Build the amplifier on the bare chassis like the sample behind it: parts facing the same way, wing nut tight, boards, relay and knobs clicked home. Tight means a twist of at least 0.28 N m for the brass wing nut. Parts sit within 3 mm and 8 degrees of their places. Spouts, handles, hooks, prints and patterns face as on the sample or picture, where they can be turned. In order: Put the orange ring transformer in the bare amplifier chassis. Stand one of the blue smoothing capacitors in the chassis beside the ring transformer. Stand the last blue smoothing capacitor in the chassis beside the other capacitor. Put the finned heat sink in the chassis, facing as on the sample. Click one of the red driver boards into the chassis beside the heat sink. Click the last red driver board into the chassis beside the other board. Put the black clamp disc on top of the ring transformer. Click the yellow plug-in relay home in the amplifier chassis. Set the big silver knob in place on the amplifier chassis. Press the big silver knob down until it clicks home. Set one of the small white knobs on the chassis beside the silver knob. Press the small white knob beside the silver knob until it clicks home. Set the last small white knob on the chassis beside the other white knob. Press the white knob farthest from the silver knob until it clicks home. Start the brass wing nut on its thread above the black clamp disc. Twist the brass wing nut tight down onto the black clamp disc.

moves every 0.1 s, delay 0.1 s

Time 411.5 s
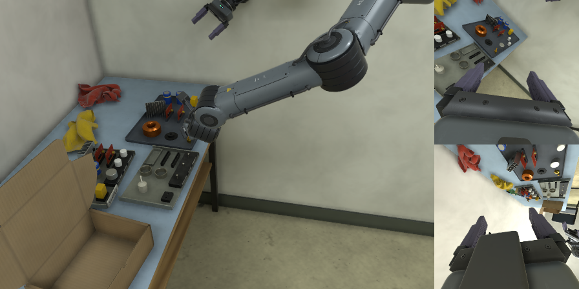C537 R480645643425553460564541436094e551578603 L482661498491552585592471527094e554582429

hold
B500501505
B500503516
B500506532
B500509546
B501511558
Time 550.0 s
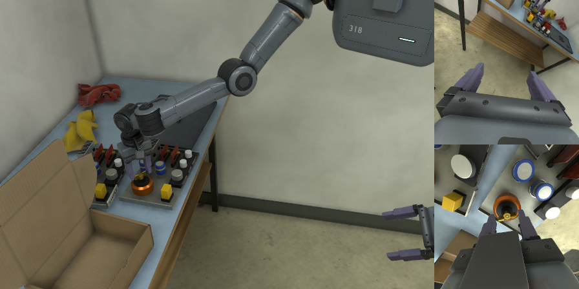C537 R429708497500600500578500562050e510635518 L595691411420552529515471595094e710610411

R500500500500448499500
R499499500499447500500
R500500501499447500500
R500501500499448500500
R500500500500448500500
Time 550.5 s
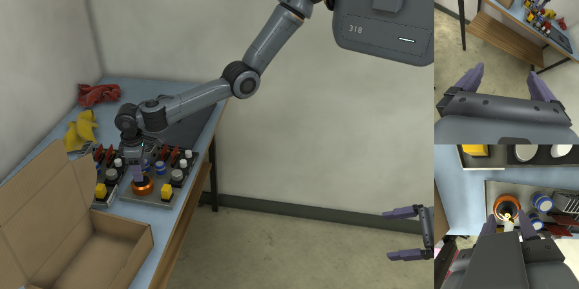C537 R430709497500600500489500599050e513641525 L595691411420552529515471595094e710610411

R500500500500448500500
R499500500499448500500
R500500500499448500500
R500500500500447500500
R500500500500447500500
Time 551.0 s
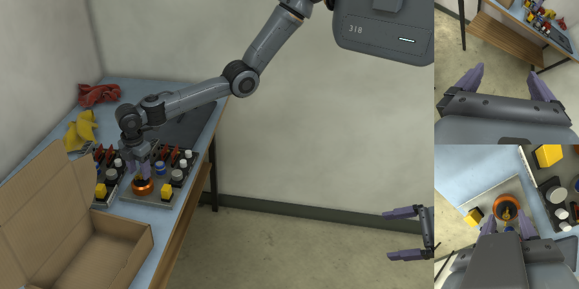C537 R429709497500600500411500545050e513642530 L595691411420552529515471595094e710610411

R499500500500448500500
R500500500500448500500
R500500500500447500500
R500500500500447499500
R500499500500448499500
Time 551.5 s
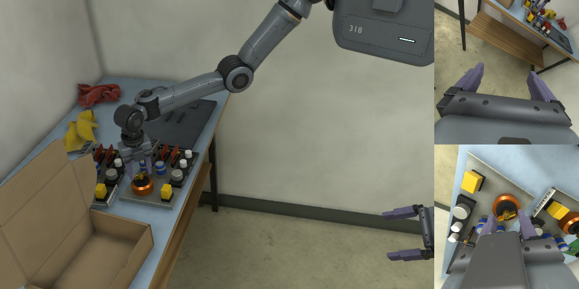C537 R430709497500600501415500448050e508639533 L595691411420552529515471595094e710610411

R500499499499448500500
R500500499499448500500
R500500500500450499460
R500500501500459499460
R500500500500470500460e495494502
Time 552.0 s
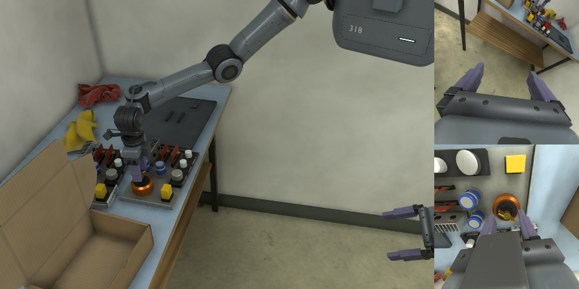C537 R430709497500600500496500400050e500631536 L595691411420552529515471595094e710610411

R501500500500484500500
R500500500500495500460
R499500500500500500469
hold
hold
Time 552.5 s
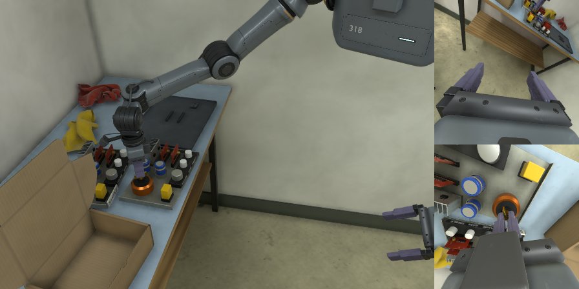C537 R429709497500600500525500403004e498629536 L595691411420552529515471595094e710610411

hold
R500500501500511500500
R500500501500524500500
R500500500500538500500
R500500500500548500500
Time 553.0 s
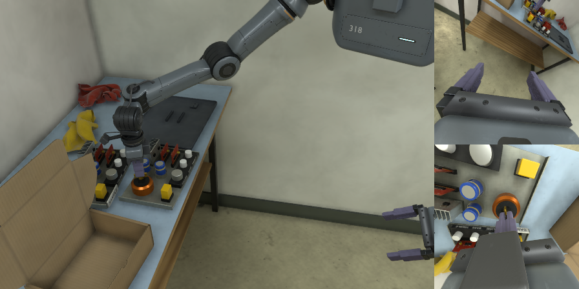C537 R429709497500600500500500400004e500631536 L595691411420552529515471595094e710610411

R500500500500552500500e516517496
R500500500500552500500
R500500500500553500500
R500500500500553500500
R500500500500553500500
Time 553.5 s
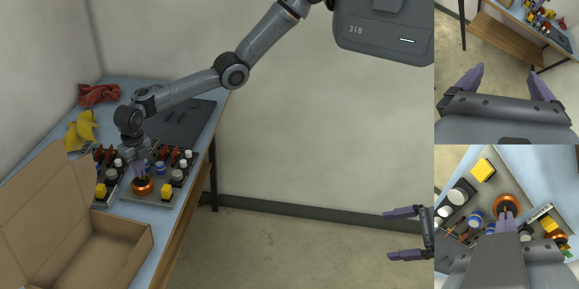C537 R430709497500600500417500445004e508639533 L596691411420552529515471595094e710610411

R500500500500553500500
R500500499500553500500
R499500499500552500500
R499500499500552500500
R499500500500552500500
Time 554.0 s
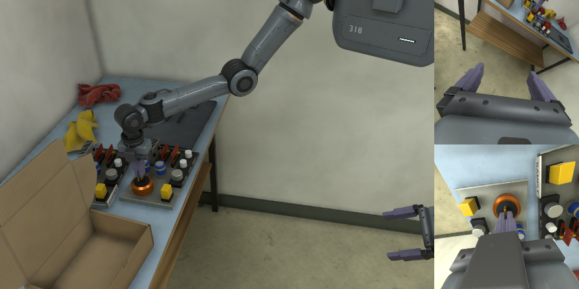C537 R430709497500600500405500532004e512642531 L596691411420552529515471595094e710610411

R499500500500553500500
R499500500500553500500
R499500500500552500500
R499500500500552500500
R498500500500553500500
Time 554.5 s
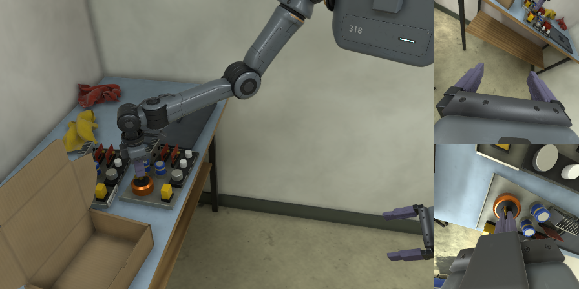C537 R430709497500600500475500597004e514642527 L596691411420552529515471595094e710610411

R498500500500553500500
R498500500500552500500e493487484
R498500500500552500500
R498500501500553500500
R498500501500553500500
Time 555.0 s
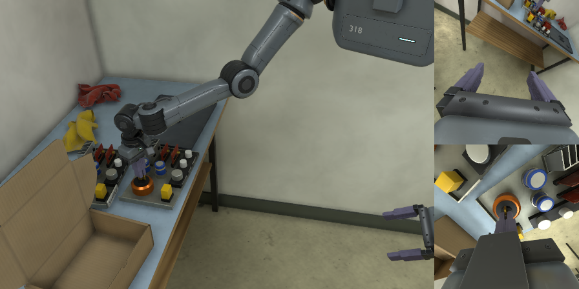C537 R430709496500600500569500573004e511637519 L596691411420552529515471595094e710610411

R499500501500552500500
R499500501500552501500
R499500501500552501500
R499500501500553500500
R499500501500553500500
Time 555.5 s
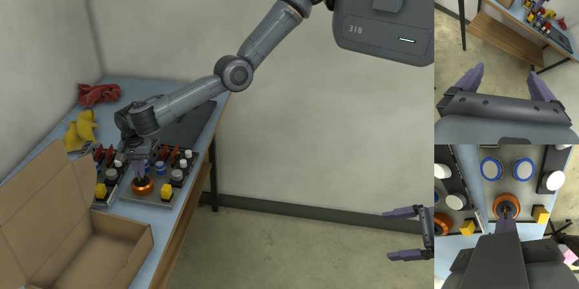C537 R430709496500600500598500482004e506628512 L595691411420552529515471595094e710610411

R499500501500551500540
R500500501500541500540
R500500501500530500540
R500500501500516500540
R500500500500505500540
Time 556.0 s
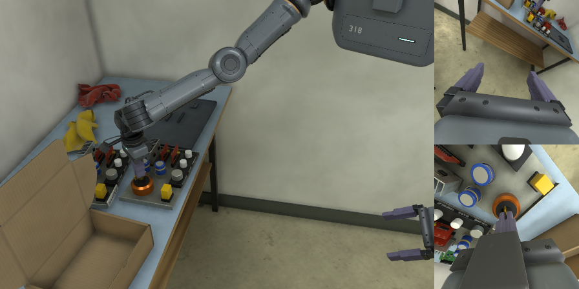C537 R430709497500600500552500415008e502621510 L595691411420552529515471595094e710610411

R500500499500500500528
hold
hold
hold
hold
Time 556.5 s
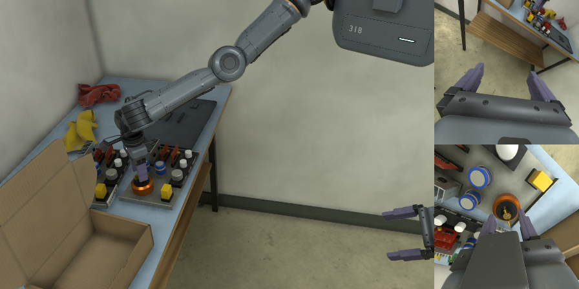C537 R430709497500600500549500413050e502621510 L595691411420552529515471595094e710610411

R500500500500489500500
R500500500500476500500
R500500500500463500500e507511503
R500500500500452500500
R501501500500448500500
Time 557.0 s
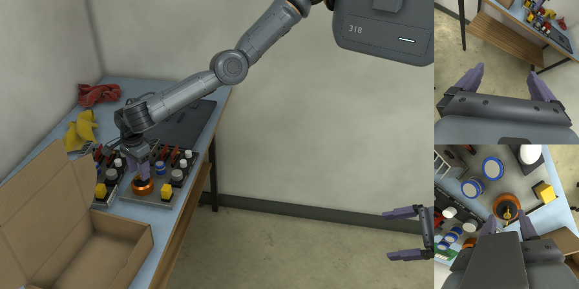C537 R429709497500600500581500441050e504623510 L595691411420552529515471595094e710610411

R500500500500447500500
R499500500500447500500
R500500500500447500500
R500500500499448500500
R500500500499448500500
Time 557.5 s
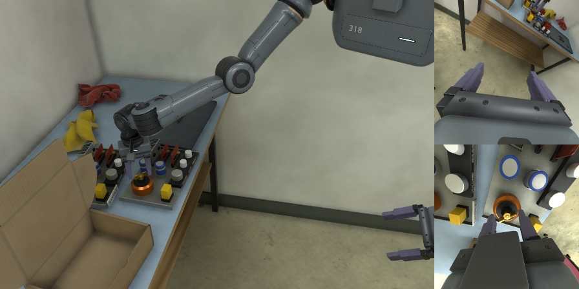C537 R429709497500600500593500537050e508631515 L595691411420552529515471595094e710610411

R500500500500448500500
R500500500500447500500
R500500500500447500500
R500500501500448500500
R500501500500448500500
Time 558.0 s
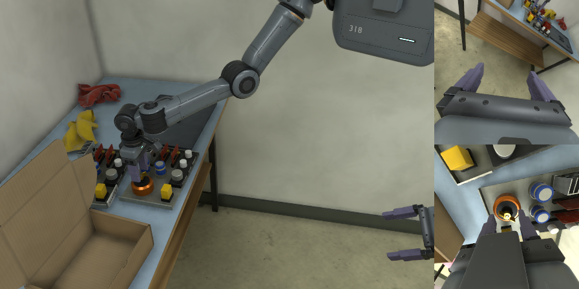C537 R430709497500600501519499598050e512639522 L595691411420552529515471595094e710610411

R500500500499448500500
R500500500499448500500
R499500500500447500500
R499500500500448500500
R500500500500448500500
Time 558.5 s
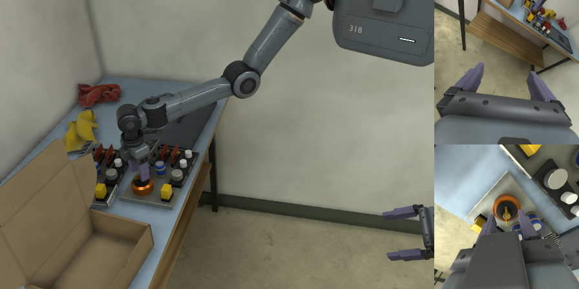C537 R429709497500600500427499569050e514642528 L595691411420552529515471595094e710610411

R501500500500447500500
R500500500500447499500
R499500500499448499500
R499499499499448500500
R500500500500448500500
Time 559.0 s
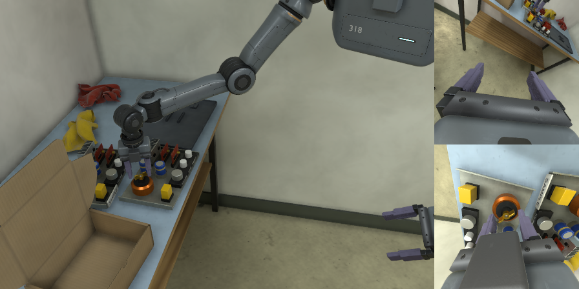C537 R429709497500600500403500476050e510640532 L595691411420552529515471595094e710610411

R501501500500448500500
R499500500499447500500
R500500500500447499500
R500499500500448500500
R500499500500450500460
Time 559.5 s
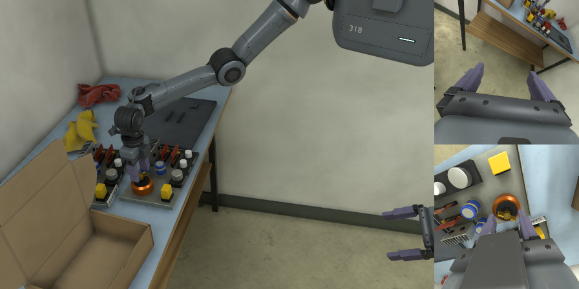C537 R429709497500600501468500405050e503634535 L595691411420552529515471595094e710610411

R500500500500459499460
R500500500500470499460e494493500
R500500500499484500460
R501501500500495500470
R500500500500500500500
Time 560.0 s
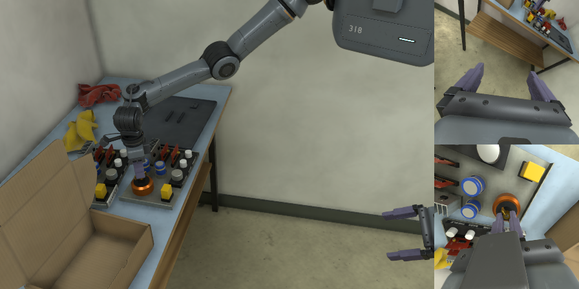C537 R430709497500600500525500403009e499630536 L595691411420552529515471595094e710610411

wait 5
R499499500
hold
hold
R499499500500511500500
R499499500500524500500
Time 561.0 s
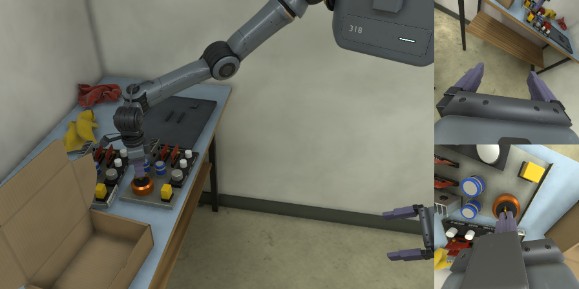C537 R430709497500600500523500403004e498629536 L596691411420552529515471595094e710610411

R499499500500538500500
R499499500500548500500
R499499500500552500500
R499499500500552500500
R499499500500553500500
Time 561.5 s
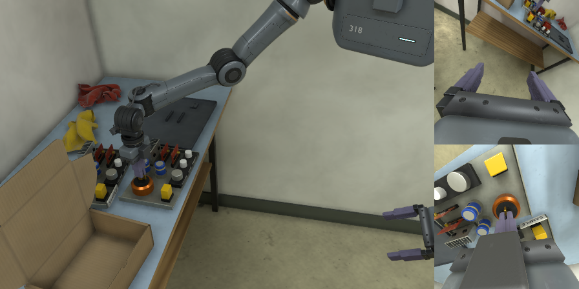C537 R430709497500600500445500417004e503635535 L596691411420552529515471595094e710610411

R499499500500553500500
R499499500500552500500
R499499500500552500500
R499499500500553500500
R499499500500553500500
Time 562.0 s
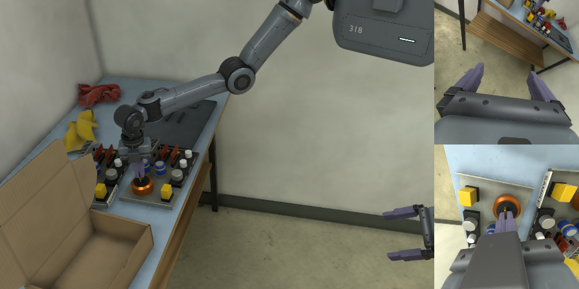C537 R430709497500600500400500502004e510640532 L596691411420552529515471595094e710610411

R499499500500552500500
R499499500500552500500
R499499500500553500500
R499499500500553500500
R499499500500552500500
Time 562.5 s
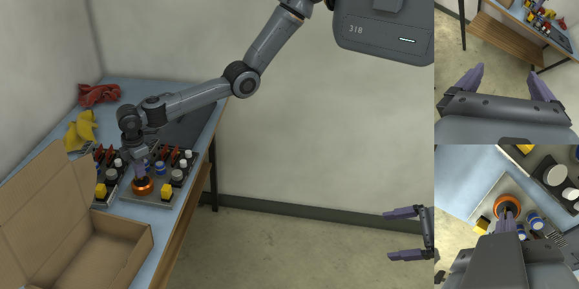C537 R430709497500600500448500585004e513642529 L596691411420552529515471595094e710610411

R499499500500552500500
R499499500500553500500e496491485
R499499500500553500500
R499499500500552500500
R499499500500552500500
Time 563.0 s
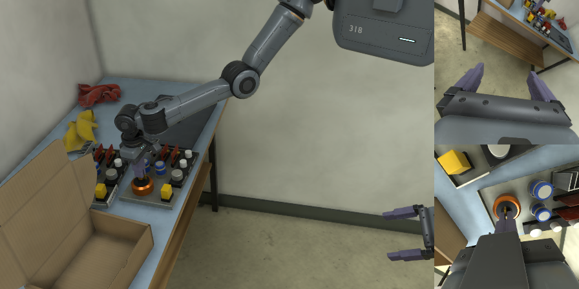C537 R430709497500600500544500590004e512639522 L596691411420552529515471595094e710610411

R498499500500553500500
R498499500500553500500
R498499500500552500500
R499499500500552501500
R499499500500552501500
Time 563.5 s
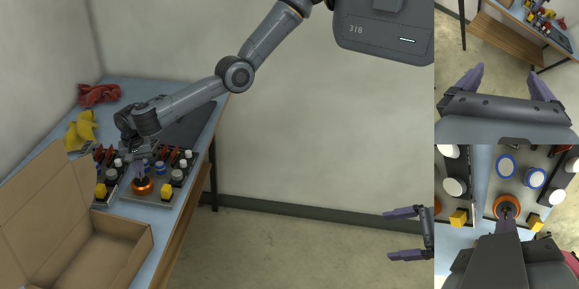C537 R430709497500600500599500511004e508630514 L596691411420552529515471595094e710610411

R499499500500553500500
R498499500500553500500
R499499500500550500540
R499499500500541500540
R499499500500530500540
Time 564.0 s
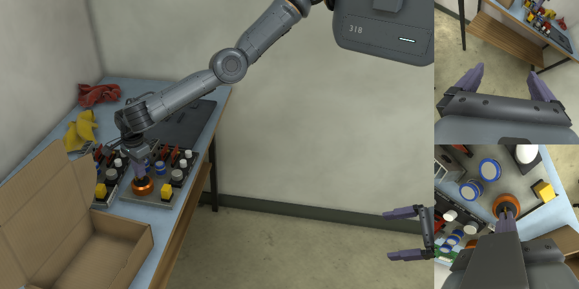C537 R430709497500600500561500421004e502621510 L595691411420552529515471595094e710610411

R499499500500516500540
R499499500500505500540
R499500500500500500538
hold
hold
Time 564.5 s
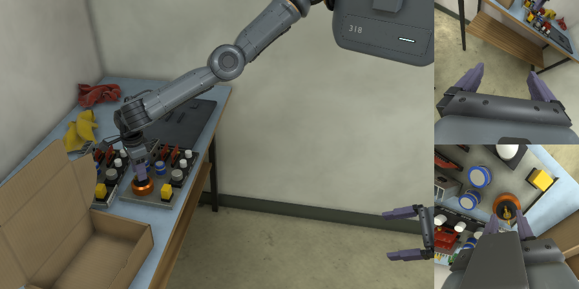C537 R429709497500600500549500413044e501620510 L595691411420552529515471595094e710610411

hold
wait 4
R501500500
hold
hold
hold
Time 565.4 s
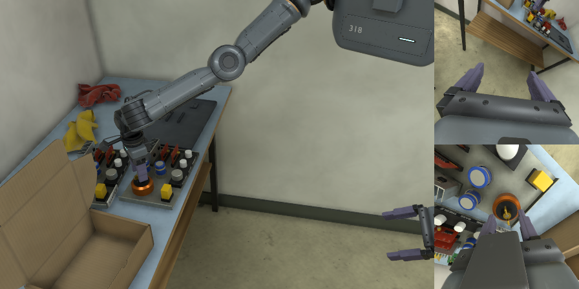C537 R429709497500600500549500413050e502620510 L595691411420552529515471595094e710610411

R500500500500489500500e504506500
R500500500500476500500
R501501500500463500500
R500500500500453500500
R500500500500448500500
